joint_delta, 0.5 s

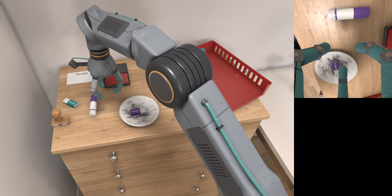R joints -30 45 55 -27 95 40, 592 321 108, -1 3 -100, 78 -62 -3, 50, tips 0 -33 147, 28 16 147, -29 16 147. Torso joints 519. Camera 6 273 682, 67 -11 -74, -18 -98 -1

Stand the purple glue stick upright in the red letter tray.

R495548432503514736501t500500500i500500500m500500500
